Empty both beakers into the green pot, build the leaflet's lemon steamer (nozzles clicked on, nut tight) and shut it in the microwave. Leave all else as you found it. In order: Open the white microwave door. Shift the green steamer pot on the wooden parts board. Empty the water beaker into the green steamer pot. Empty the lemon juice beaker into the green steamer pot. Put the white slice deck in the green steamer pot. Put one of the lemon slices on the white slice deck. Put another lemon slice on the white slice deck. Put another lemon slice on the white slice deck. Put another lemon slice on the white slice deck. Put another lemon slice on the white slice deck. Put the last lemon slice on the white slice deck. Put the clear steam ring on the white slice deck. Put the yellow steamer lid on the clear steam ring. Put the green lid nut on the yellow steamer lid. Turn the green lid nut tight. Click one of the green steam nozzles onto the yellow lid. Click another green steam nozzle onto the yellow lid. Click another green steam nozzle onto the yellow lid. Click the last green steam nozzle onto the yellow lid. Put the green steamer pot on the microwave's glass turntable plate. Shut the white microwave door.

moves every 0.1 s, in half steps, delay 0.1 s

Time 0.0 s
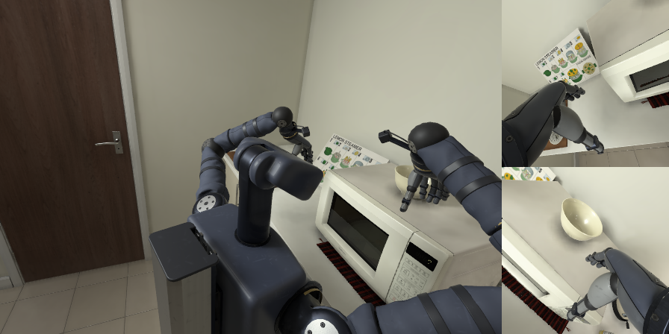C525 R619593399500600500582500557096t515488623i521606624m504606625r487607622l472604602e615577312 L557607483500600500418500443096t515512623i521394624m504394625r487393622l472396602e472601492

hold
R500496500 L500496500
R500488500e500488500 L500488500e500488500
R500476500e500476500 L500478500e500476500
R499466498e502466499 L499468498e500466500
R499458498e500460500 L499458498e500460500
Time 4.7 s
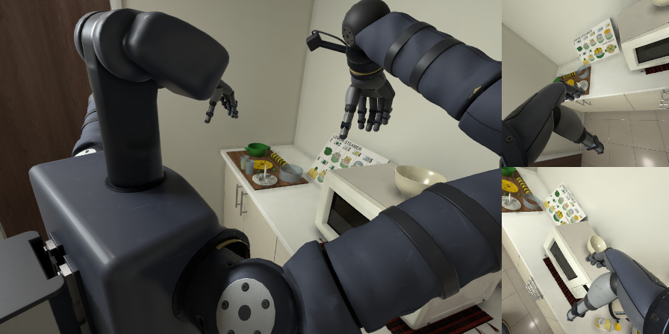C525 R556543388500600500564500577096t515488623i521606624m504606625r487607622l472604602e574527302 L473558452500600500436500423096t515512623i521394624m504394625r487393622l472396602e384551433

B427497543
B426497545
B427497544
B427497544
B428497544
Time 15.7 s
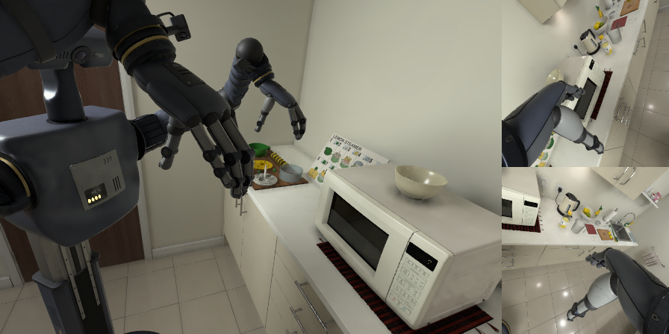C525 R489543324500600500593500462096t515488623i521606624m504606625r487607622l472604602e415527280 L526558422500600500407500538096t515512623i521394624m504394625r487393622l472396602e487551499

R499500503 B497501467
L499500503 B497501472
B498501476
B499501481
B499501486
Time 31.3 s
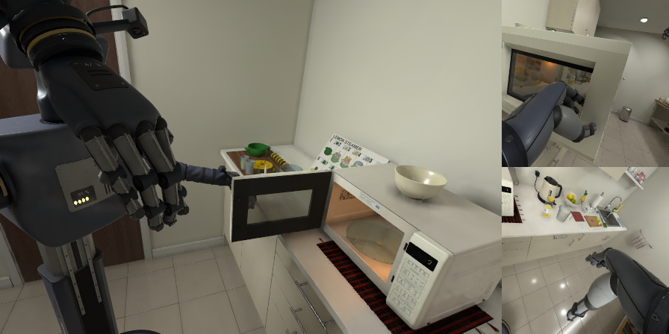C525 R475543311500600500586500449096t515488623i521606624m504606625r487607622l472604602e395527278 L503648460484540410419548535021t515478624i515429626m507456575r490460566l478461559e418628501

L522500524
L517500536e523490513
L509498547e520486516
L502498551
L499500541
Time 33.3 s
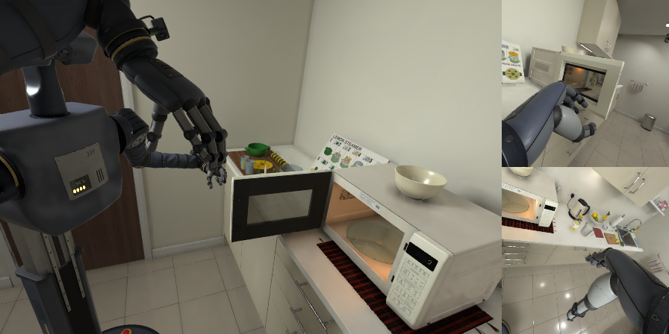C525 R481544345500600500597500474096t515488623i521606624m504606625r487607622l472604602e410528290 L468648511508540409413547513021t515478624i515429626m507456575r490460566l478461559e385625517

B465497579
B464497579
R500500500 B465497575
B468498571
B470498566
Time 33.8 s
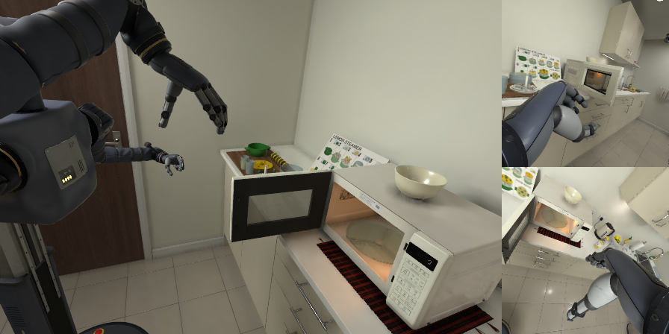C525 R475543382500600500600500503096t515488623i521606624m504606625r487607622l472604602e424527309 L415648538535540415413548487021t515478624i515429626m507456575r490460566l478461559e334625519

B473498559
B477498550
R501500497 B482499540
B486499529
R504502495 L506500499 B491499519
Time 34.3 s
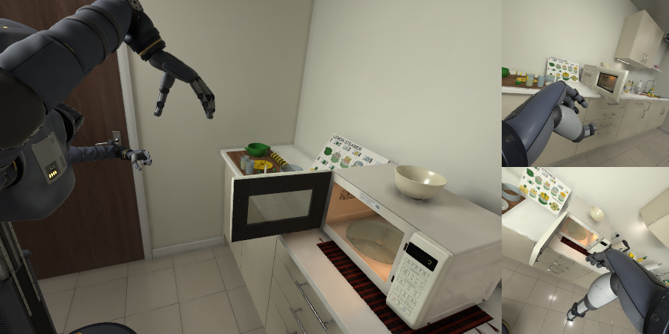C525 R465543406500600500597500523096t515488623i521606624m504606625r487607622l472604602e430527326 L374648546551540424418548469021t515478624i515429626m507456575r490460566l478461559e295625509

B497499509
R505502497 B503499507
L504500500 B509500516
L504500500 B516500530
L501502502 B522500542
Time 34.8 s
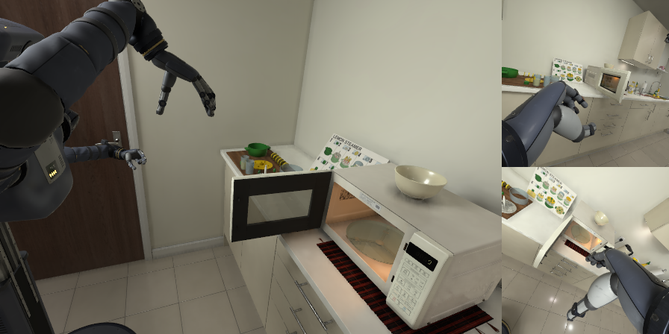C525 R466543410500600500596500527096t515488623i521606624m504606625r487607622l472604602e434528329 L371648547554540426419548466021t515478624i515429626m507456575r490460566l478461559e293626508

R504500507 L500502504 B527501552
B532501562
B536502569
R502502504 L500500500 B539503575
L498502501 B542503580
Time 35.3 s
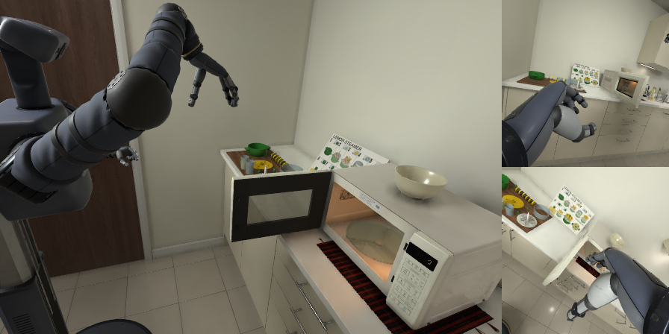C525 R479543443500600500588500547096t515488623i521606624m504606625r487607622l472604602e461527354 L357648556568540439428548450021t515478624i515429626m507456575r490460566l478461559e289625503

B543503580
B543503581
B542503579
B540503575
B537503570
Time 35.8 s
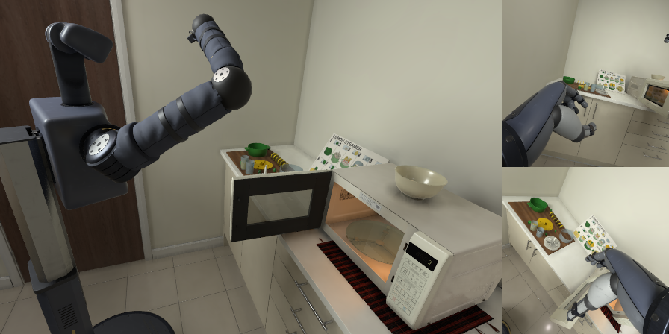C525 R485544491500600500571500570096t515488623i521606624m504606625r487607622l472604602e493528400 L335648564583540461445547431021t515478624i515429626m507456575r490460566l478461559e285626493

B534503563
B529502553
R498498496 B524502542
L501498497 B518501531
B511501520
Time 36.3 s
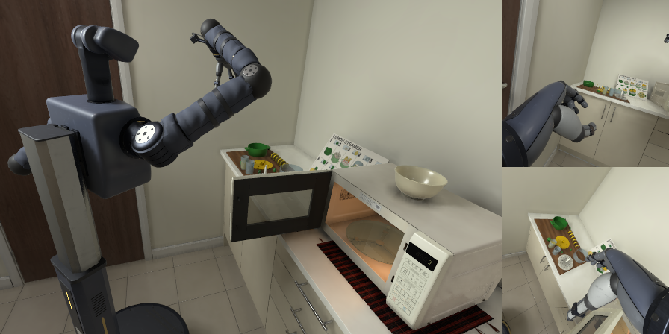C525 R479544527500600500554500584096t515488623i521606624m504606625r487607622l472604602e508527445 L317649566589540480461547421021t515478624i515429626m507456575r490460566l478461559e284626484

R501498493 L501498497
L501498497
R501498493
hold
hold
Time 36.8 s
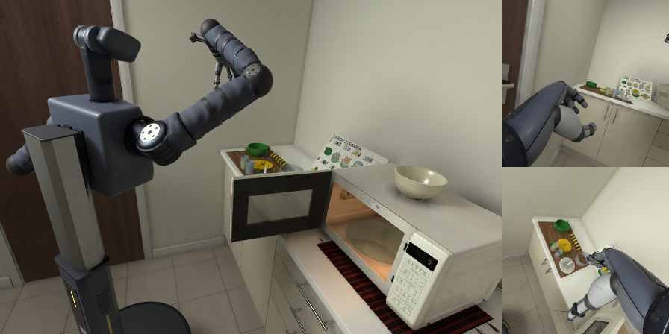C525 R478543528500600500553500585096t515488623i521606624m504606625r487607622l472604602e509528447 L316648565590540481462548421021t515478624i515429626m507456575r490460566l478461559e284626484

hold
hold
hold
hold
hold
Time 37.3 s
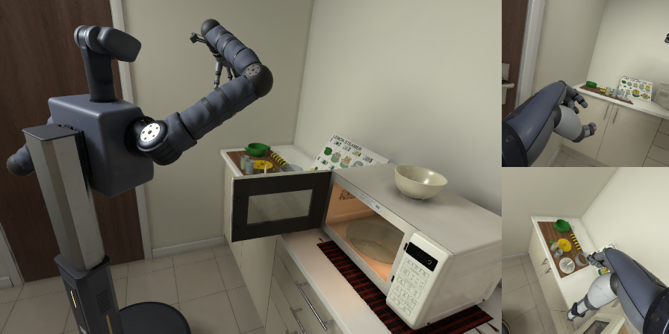C525 R479543528500600500553500585096t515488623i521606624m504606625r487607622l472604602e509528447 L316648565590540481462548421021t515478624i515429626m507456575r490460566l478461559e284626484

hold
R501492502e500492500 L500492500e500492500
R500476500e500476500 L500476500e500476500
R499460498e500462500 L500460500e500462500
R499450498e498456501 L499450498e499456498
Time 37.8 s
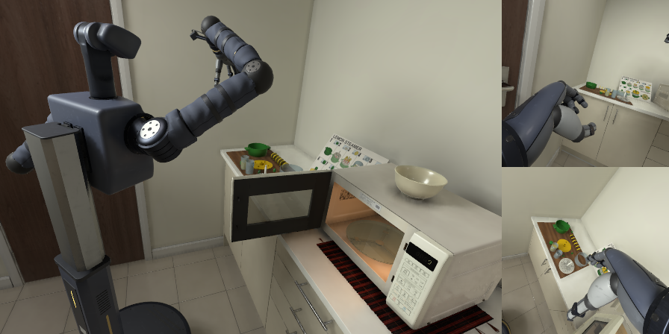C525 R479540528500600500553500585096t515488623i521606624m504606625r487607622l472604602e509525447 L316645566590540481462548421021t515478624i515429626m507456575r490460566l478461559e284623484

R501448497e496454502 L499448498e498456496
R500454500e498458501 L502454499e499458498
R500466500e502462499 L503466501e501462502
R500482500e505472497 L500482500e503470505
hold
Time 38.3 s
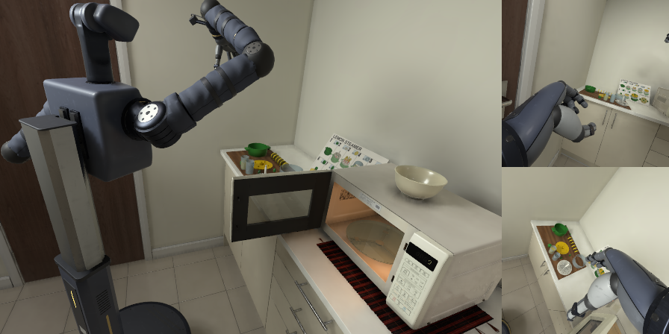C525 R479528528500600500553500585096t515488623i521606624m504606625r487607622l472604602e509512447 L316633566590540481462547421021t515478624i515429626m507456575r490460566l478461559e284610484

hold
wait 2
R500498500
hold
Ri501500500r500489501l500498501
Ri502500500m501500500r500458494l502476507
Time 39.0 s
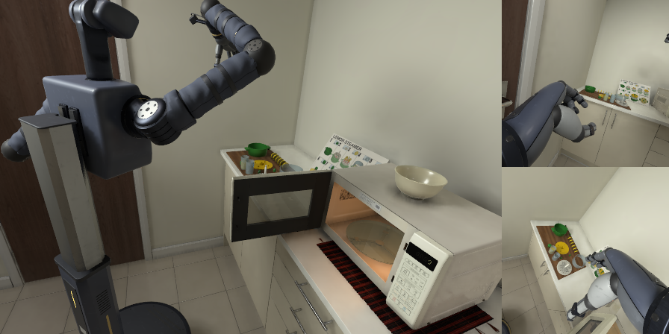C525 R479528528500600500553500585096t515488623i521606624m504606625r487606622l472604602e509512447 L316633565590540481462548421021t515478624i515429626m507456575r490460566l478461559e284610484

Rm502500500r502436467l506446496
Ri502500500m502500500r503448447l507438468
Rr502475456l504462454
Rr501496479l502488462
Rl500500484
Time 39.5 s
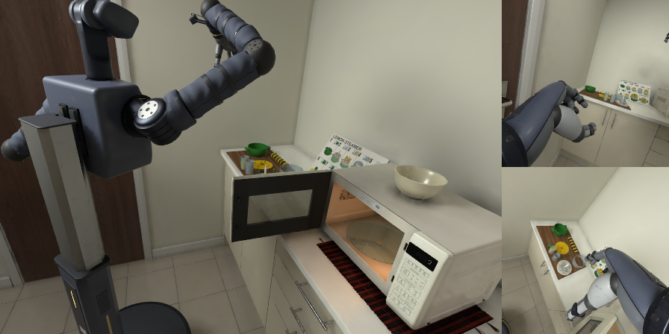C525 R479528528500600500553500585096t515488623i524605624m506606625r490539572l478538570e509512447 L316633565590540481462548421021t515478624i515429626m507456575r490460566l478461559e284610484

Rt500501500i500499500m500499500r500501495l501500494 Li500501500
R504504498t500509501i500488501m500491500 L507502496497502499500t500496500i500506500
R511512494499496503500t500511501i500485501m500488500 L519508490491506496500
R519522490500494504500t500515501i500487500m500488500 L538518478483510493500t500496500i500506500
R526530486501492506500t500513500i500489500m500488500 L556528465474516489500t500497501
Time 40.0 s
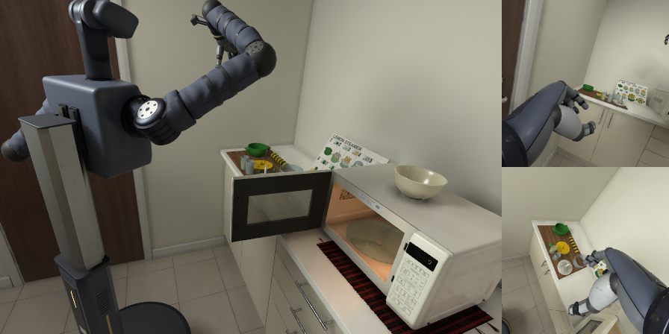C525 R480530527499600500552501586082t515497624i524592625m506597625r490540567l479539559e510513446 L319634564590537477461545420015t515475624i515434626m507456575r490460566l478461559e284610484

R534536482502492508500t500513500i500488500m500488500 L571534455469520489500t500497501
R537542480500490509500t500514500i500487500m500488500 L578534451468522490500t500497500i500504499m500500499e506508494
R539546479501492511500t500513500i500488500m500488500 L580534451469522494500i500500499e505506493
R541548478503492510500t500511500i500488500m500488500 L579534449473520496500i500499500e510508493
R541550478504494507500t500509500i500488500m500488500 L581532448477518499500m499500500e512510489
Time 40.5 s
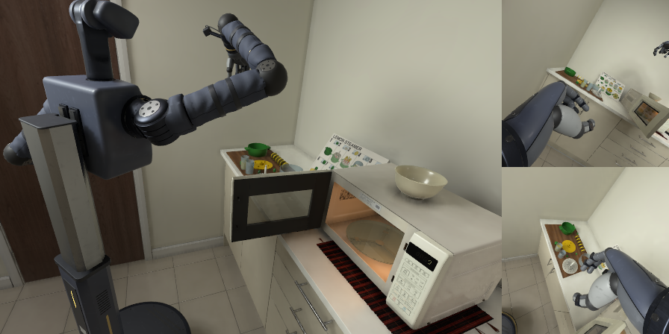C525 R489541522491600501545503589044t515518624i524574625m506578625r490540566l479539559e518524437 L338643550585520452448525418009t515471624i515437625m507456574r490460566l478461559e287613482

R542550477503496505500t500509500i500495500m500488500 L580530446479516502500e510508488
R541550476503498505500t500508500i500496500m500495500 L580528446480514506500e509508486
R541550476503498505500t500503500i500498500m500495500 L578528447481512508500e508506485
R541550478503500505500i500499500m500499500 L578528447481508510500e507504483
R541548478t500506498i499495499m500495498r500500498l500500499 L578526447482506514500
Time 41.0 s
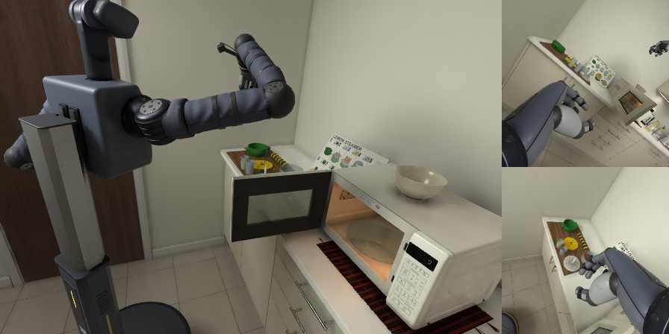C525 R500554516486599504542503591023t515528624i524565625m506566626r490540566l479539559e522536423 L360651535577512437437507423010t515470624i515436625m506456574r490460566l478461559e290615479

R540548477502504499500t500501500i500499500m500499500r500500499l500500501 L577524445483504516500
R540550477t500506499i500497499m500497499l500501500 L577524445482500517500
R541550478501504497500t501509498i500496499m500496499r500500497l500501498 L579524444483496518500
R541550478500506496500t500499500i500502500m500501500r500500501l500500501 L581522443482494521500
R538550478497508495500t500496501i500503501l500499501 L580522442482492521500e498496488
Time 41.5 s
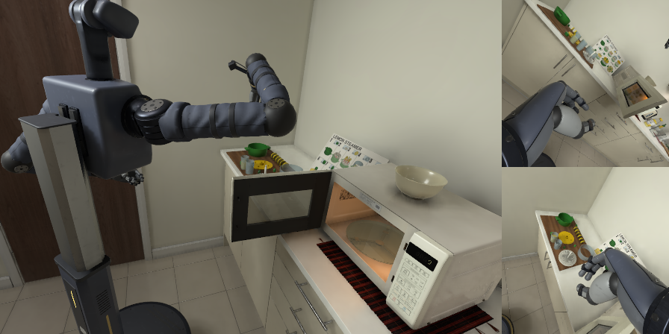C525 R511568510486599505545502589010t516536623i524560624m506561624r490540564l479540558e523545412 L382657519575512435437484424010t515470624i515436625m506456574r490460566l478461559e291616473

R538548478496508493500r500500502l500500501 L580522442482490521500e499498494
R537548480497506490500 L580522442480488522500e503502496
R535548481497506490500 L580520442480486522500e508506498
R534542482497506490500 L577516441482484521500e516512492
R530536484495506491500 L575514444483484518500e535520468
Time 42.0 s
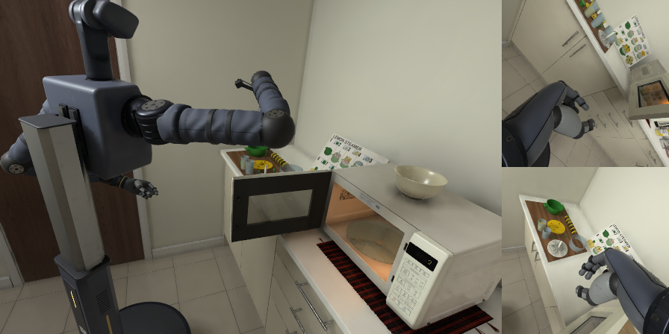C525 R522582504495600503551500586019t515530624i524564626m506564625r490540566l478540559e521551403 L406664502579516441452456424010t515470624i515436625m506456574r490460566l478461559e294618470

R523528488495504491500 L561510454487486514500
R517522489496504493500 L542508468490490512500
R510514493 L522506482495494507500
R502506499499500498500
hold
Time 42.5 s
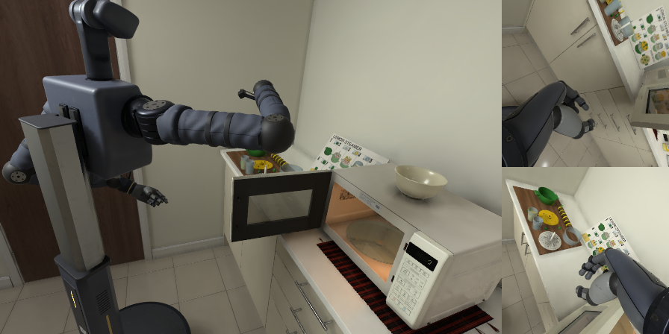C525 R527587501499600500553500585020t515530624i524564626m506564625r490540566l478540559e521552401 L416665494582518446462447424010t515470624i515436625m506456574r490460566l478461559e302621460

hold
hold
hold
B501500501
B503500507
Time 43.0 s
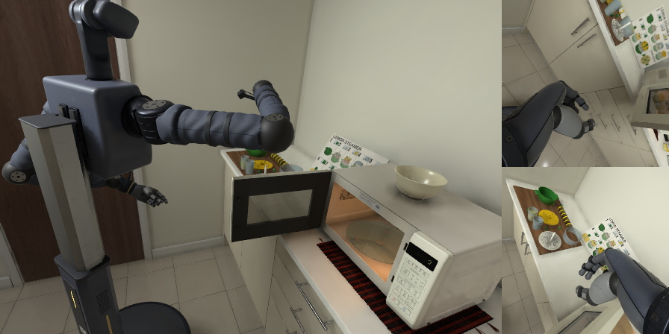C525 R526587502500600500553500585020t515530624i524564626m506564625r490540566l478540559e521552402 L416666494582518447463447424010t515470624i515436625m506456574r490460566l478461559e302621460

B507500519
R500500504 B512500531
R500502509 B517501540
R500502509 B521501548
B523501554
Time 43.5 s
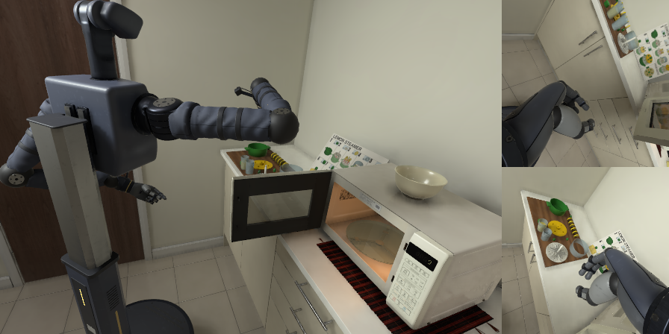C525 R519587528500600500540500592020t515530624i524564626m506564625r490540566l478540559e529552429 L411666505589518459474447419010t515470624i515436625m506456574r490460566l478461559e304621454

R499500503 L499500503 B525501560
B527501566
B528501569
B528501569
B527501568
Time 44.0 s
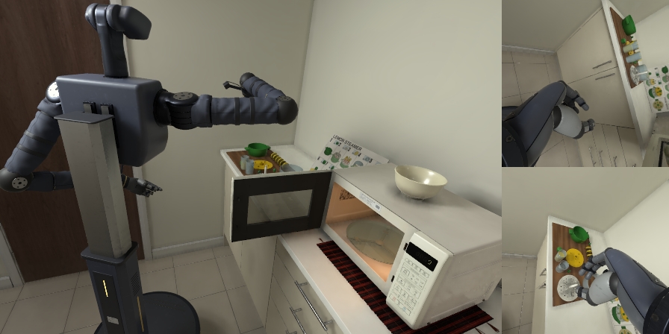C525 R498587575500600500514500599020t515530624i524564626m506564625r490540566l478540559e534552481 L400666523597518484497447415010t515470624i515436625m506456574r490460566l478461559e310621446

B525501564
B522501558
B519500550
B516500541
B511500531
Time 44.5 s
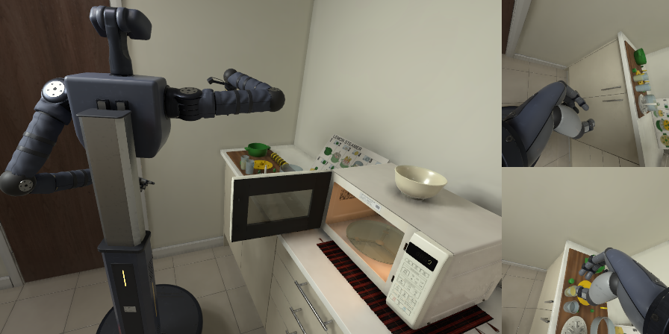C525 R472588606500600500493500600020t515530624i524564626m506564625r490540566l478540559e527552522 L387666535598518505514447417010t515470624i515436625m506456574r490460566l478461559e316621440

B506500519
R504498495 B503500508
B506500500
R502498495 B514500493
B525499485
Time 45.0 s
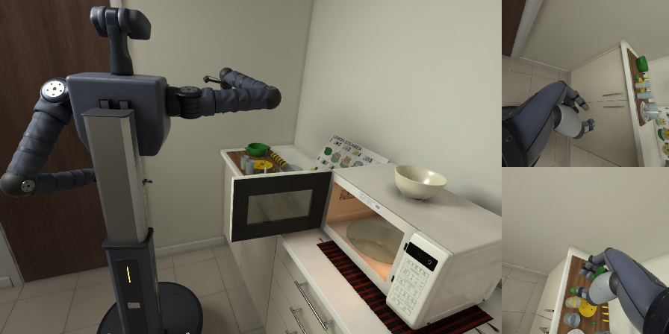C525 R469587611500600500490500600020t515530624i524564626m506564625r490540566l478540559e526552530 L386665538598518508517447417010t515470624i515436625m506456574r490460566l478461559e317621443

B534499476
R500506513 L501502511 B542498470
B550498466
R504500500 B556497462
B561497460
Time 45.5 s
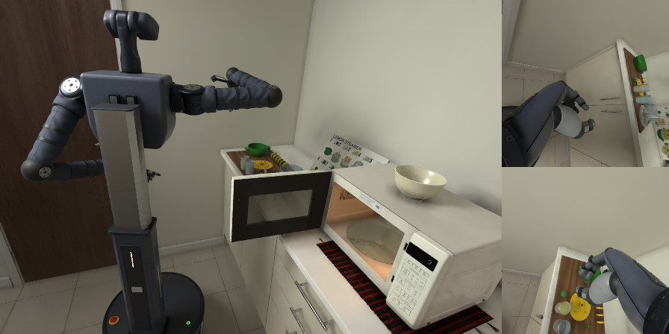C525 R482587627500600500501500600020t515530624i524564626m506564625r490540566l478540559e529553539 L391666564598518497508447416010t515470624i515436625m506456574r490460566l478461559e312621475

B565497458
B568496458
B570496456
R503502501 B570496458
B568497460
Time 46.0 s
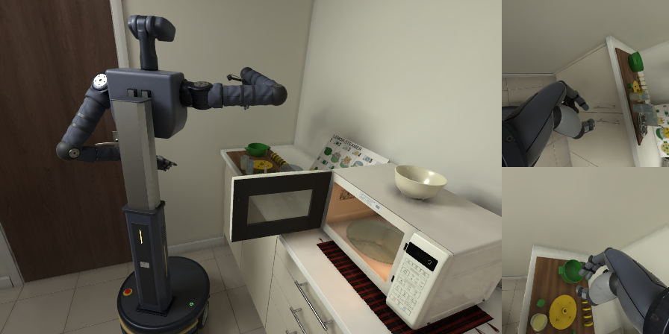C525 R502587646500600500516500599020t515530624i524564626m506564625r490540566l478540559e535553549 L403666596597518483495447416010t515470624i515436625m506456574r490460566l478461559e312621515

B564497462
B560497463
B556497466
B549498472
B541498477
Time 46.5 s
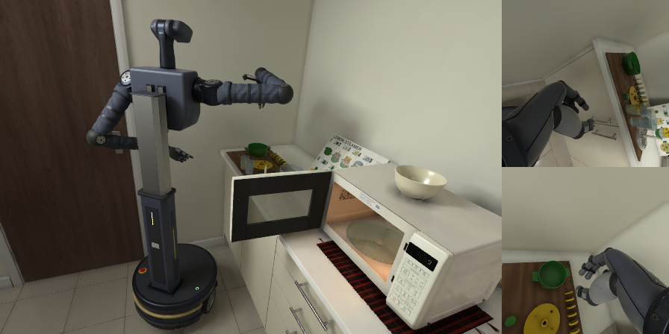C525 R525588661500600500530500595020t515530624i524564626m506564625r490540566l478540559e544553562 L419666627593518469483447417010t515470624i515436625m506456574r490460566l478461559e317621561

B533499481
B525499487
R495496496 B515499493
hold
hold
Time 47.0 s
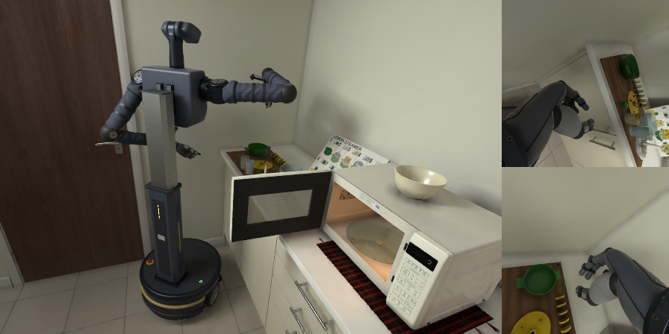C525 R534588669500600500535500594020t515530624i524564626m506564625r490540566l478540559e548553568 L427666639591518464478447418010t515470624i515436625m506456574r490460566l478461559e322621582

hold
L499500498
hold
hold
hold
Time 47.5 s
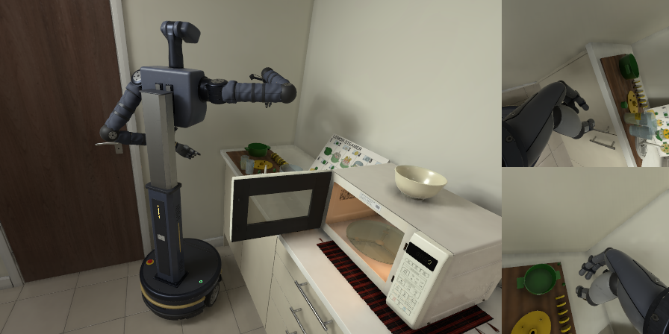C525 R534587668500600500535500594020t515530624i524564626m506564625r490540566l478540559e548552568 L427666639591518464478447418010t515470624i515436625m506456574r490460566l478461559e322621582

hold
R499500498
R497508504
R498522513498500501500
R498544526496498502500
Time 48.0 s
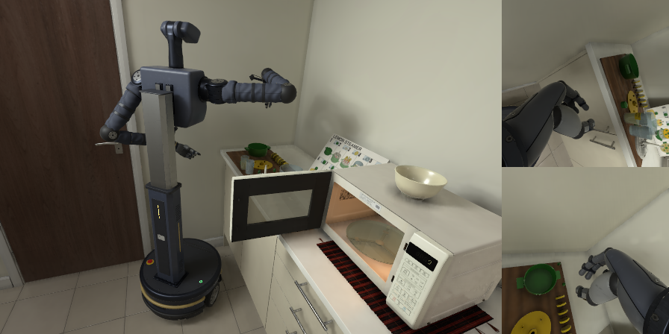C525 R534589668500600500535500594020t515530624i524564626m506564625r490540566l478540559e548553568 L427666638591518464478447418010t515470624i515436625m506456574r490460566l478461559e322621582

R497564538496496502500
R496576543494496501500
R495582546494498501500
R495584546496498502500
R495586546496496502500e498516556
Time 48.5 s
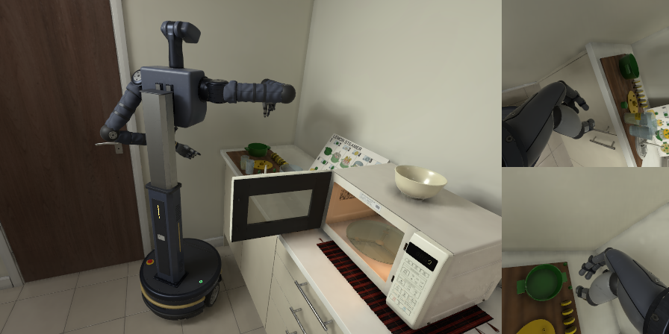C525 R533608679498600494533506594020t515530624i524564626m506564625r490540566l478540559e549555579 L427666639591518464478447418010t515470624i515436625m506456574r490460566l478461559e323621582

R495586546494496501500e495512559
R494586544494498501500
R494586544496498502500
R495588541496496502500
R497588540496496500500
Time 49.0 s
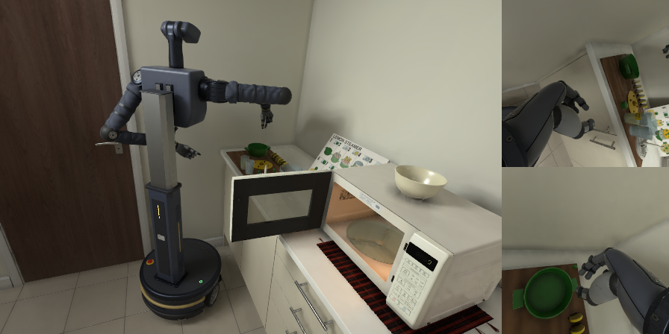C525 R531631691496599489529512595020t515530624i524564626m506564625r490540566l478540559e547560595 L427666639591518464478447418010t515470624i515436625m506456574r490460566l478461559e323621582

R497588540496498500500
R496586539498498501500
R496578534498498501500e475532554
R496558527498498501500
R499534519
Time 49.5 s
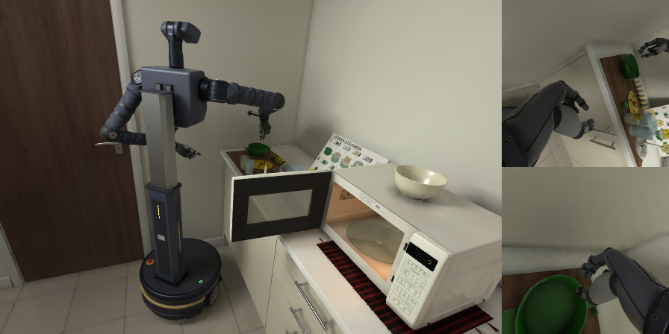C525 R530655701495599484527516595020t515530624i524564626m506564625r490540566l478540559e540571613 L427666639591518464478447418010t515470624i515436625m506456574r490460566l478461559e323621582

R499516507500500500500
hold
hold
R500500500
hold
R499506498
